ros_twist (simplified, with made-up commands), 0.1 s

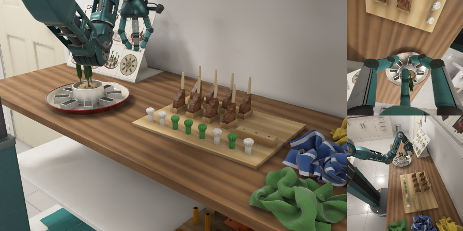R 525 160 1080, -3 -4 -100, -98 21 2, 32, tips 0 -24 152, 21 12 153, -21 12 152. Base. Camera -402 -833 1415, 68 61 -40, 66 -75 -1

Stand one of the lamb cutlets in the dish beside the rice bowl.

twist: {linear: {x: 0.117, y: -0.271, z: -0.015}, angular: {x: 0.04, y: -0.12, z: -0.77}}
gripper: {position: 0.032}
thumb: {thumb_x: 0.000, thumb_y: 0.000, thumb_z: 0.000}
index: {index_x: 0.000, index_y: 0.000, index_z: 0.000}
middle: {middle_x: 0.000, middle_y: 0.000, middle_z: 0.000}
cmd_vel: {linear: {x: 0.000, y: 0.000}, angular: {z: 0.00}}
